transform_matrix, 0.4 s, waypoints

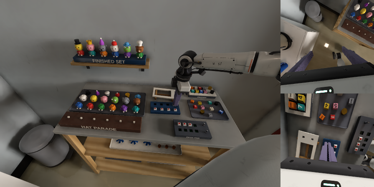R 451 -433 33, 0 0 -100, -86 52 0, 3. L 508 302 311, 0 0 -100, 0 -100 0, 128. Base. Head -29 42. Camera 143 -40 518, 65 -36 -67, -48 -88 0
right matrix: -0.518 -0.855 0.001 0.451 -0.855 0.518 -0.003 -0.433 0.002 -0.003 -1.000 0.033; gripper: 0.003
left matrix: 1.000 0.001 0.000 0.508 0.001 -1.000 0.000 0.302 0.000 0.000 -1.000 0.311; gripper: 0.128
base: 0.000 0.000 0.000
head: -0.500 0.736

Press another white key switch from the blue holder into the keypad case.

right matrix: -0.519 -0.855 0.002 0.450 -0.855 0.519 -0.002 -0.432 0.001 -0.002 -1.000 0.047; gripper: 0.000
base: 0.000 0.000 0.001
